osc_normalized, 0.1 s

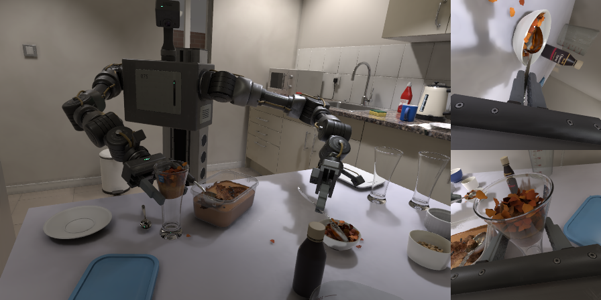R 604 339 112, 28 88 -38, 95 -30 0, 60. L 419 676 66, 85 -10 -52, 53 1 85, 7. Camera 1111 634 404, -91 -30 -29, -33 94 6

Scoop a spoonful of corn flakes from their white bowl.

[0.000, 0.000, 0.000, 0.000, 0.000, 0.000, 0.08, -0.004, 0.005, 0.004, 0.069, 0.075, -0.039, 1.00]
